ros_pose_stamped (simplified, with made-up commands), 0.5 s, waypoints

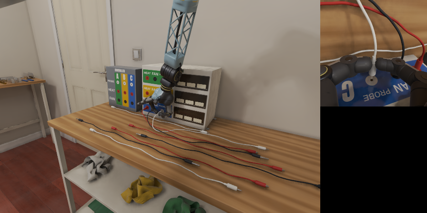R 772 130 869, 14 34 -93, -5 94 34, 4, tips 0 -14 156, 30 126 156, 0 12 159, -30 126 155. Camera 39 -326 1222, 81 49 -33, 53 -85 3
pose: {position: {x: 0.7716, y: 0.1305, z: 0.8692}, orientation: {x: -0.010, y: 0.982, z: 0.173, w: 0.073}}
gripper: {position: 0.0035}
thumb: {thumb_x: 0.0000, thumb_y: -0.0144, thumb_z: 0.1563}
index: {index_x: 0.0303, index_y: 0.1258, index_z: 0.1558}
middle: {middle_x: 0.0000, middle_y: 0.0124, middle_z: 0.1588}
ring: {ring_x: -0.0303, ring_y: 0.1261, ring_z: 0.1552}

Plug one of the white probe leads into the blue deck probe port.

pose: {position: {x: 0.7856, y: 0.1296, z: 0.8741}, orientation: {x: -0.015, y: 0.979, z: 0.175, w: 0.101}}
gripper: {position: 0.0000}
thumb: {thumb_x: 0.0000, thumb_y: 0.0046, thumb_z: 0.1440}
index: {index_x: 0.0303, index_y: 0.1259, index_z: 0.1557}
middle: {middle_x: 0.0000, middle_y: -0.0179, middle_z: 0.1372}
ring: {ring_x: -0.0303, ring_y: 0.1257, ring_z: 0.1559}
